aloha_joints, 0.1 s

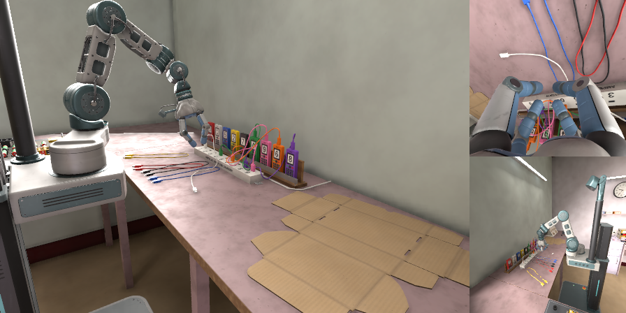R joints -68 60 12 121 26 38 -30, 475 83 127, 13 -32 -94, 93 35 1, 31, tips 0 -25 157, 25 0 157, 0 25 157, -25 0 157. Torso joints 579. Base. Camera -42 -921 416, 54 79 -30, 83 -56 1
[-1.190, 1.047, 0.215, 2.120, 0.446, 0.669, -0.522, 0.20, 0.000, -0.025, 0.157, 0.025, 0.000, 0.157, 0.000, 0.025, 0.157, -0.025, 0.000, 0.157, 0.579, 0.000, 0.000, 0.000]

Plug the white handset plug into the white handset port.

[-1.253, 1.239, 0.280, 2.094, 0.512, 0.651, -0.179, 0.19, 0.000, -0.025, 0.157, 0.026, 0.000, 0.158, 0.000, 0.025, 0.157, -0.025, 0.000, 0.157, 0.579, 0.000, 0.000, 0.000]
